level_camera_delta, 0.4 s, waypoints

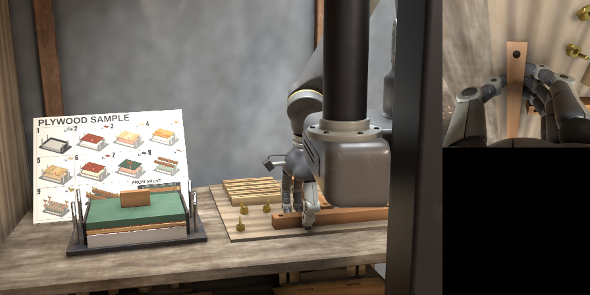R 187 410 1078, -1 100 7, -15 -7 99, 29, tips 0 -30 177, 30 22 179, 0 22 179, -30 22 179. Base. Camera 1265, -1 21 98, 100 3 0

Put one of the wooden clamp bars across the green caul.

R500502501501500500482t500528489i500487495m500486495r500487495 B500500500
